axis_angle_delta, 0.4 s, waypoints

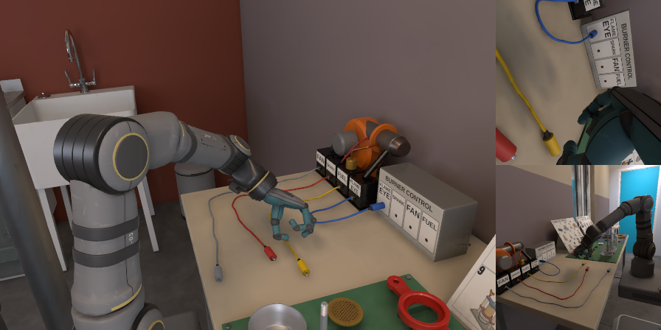R 390 173 55, -2 -48 -88, 100 -3 0, 15, tips 14 20 91, 14 59 92, 6 36 62. Base. Camera 157 -401 509, 22 88 -42, 96 -26 -6

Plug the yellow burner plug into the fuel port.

position: 0.5 -2.8 -5.2; rotation: 0.63 0.77 0.08 0.1; gripper: 1.5; thumb: 0.0 0.0 0.0; middle: 0.0 0.1 -0.1
